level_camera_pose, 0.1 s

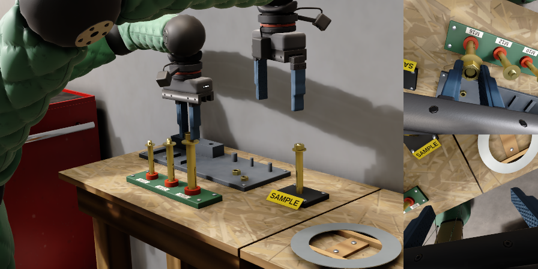R 129 256 1199, 0 100 0, 44 0 -90, 110. L -43 366 1400, 0 100 0, -71 0 70, 23. Camera 506, -1 26 97, 100 5 0
R532564550500600500544500410110 L489592600500600500429500570023

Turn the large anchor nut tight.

L489593600500600500470500595000
